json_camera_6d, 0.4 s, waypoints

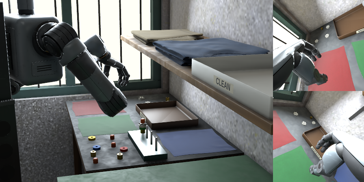R -100 -34 1891, 1 97 26, 82 -16 56, 51, tips 17 13 123, 27 80 124, 6 81 124, -16 82 121. L -224 -72 2056, 1 97 25, -81 15 -56, 52, tips 17 -13 124, 27 -81 125, 6 -81 125, -16 -81 121. Base. Camera 633, -1 -97 -26
{"right": {"position": [-0.100, -0.034, 1.891], "rotation": [-0.579, -0.207, 0.789, 0.815, -0.157, 0.557], "gripper": 0.051, "thumb": [0.017, 0.013, 0.123], "index": [0.027, 0.080, 0.124], "middle": [0.006, 0.081, 0.124], "ring": [-0.016, 0.082, 0.121]}, "left": {"position": [-0.224, -0.072, 2.056], "rotation": [0.580, 0.197, -0.790, -0.814, 0.149, -0.561], "gripper": 0.052, "thumb": [0.017, -0.013, 0.124], "index": [0.027, -0.081, 0.125], "middle": [0.006, -0.081, 0.125], "ring": [-0.016, -0.081, 0.121]}, "base": [0.000, 0.000, 0.000]}

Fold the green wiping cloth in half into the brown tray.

{"right": {"position": [-0.101, -0.034, 1.890], "rotation": [-0.581, -0.200, 0.789, 0.814, -0.158, 0.559], "gripper": 0.051, "thumb": [0.016, 0.013, 0.123], "index": [0.026, 0.081, 0.124], "middle": [0.006, 0.081, 0.124], "ring": [-0.016, 0.082, 0.121]}, "left": {"position": [-0.224, -0.072, 2.056], "rotation": [0.580, 0.201, -0.789, -0.814, 0.158, -0.559], "gripper": 0.051, "thumb": [0.017, -0.013, 0.124], "index": [0.027, -0.082, 0.125], "middle": [0.006, -0.081, 0.125], "ring": [-0.016, -0.081, 0.121]}, "base": [0.001, 0.000, -0.027]}
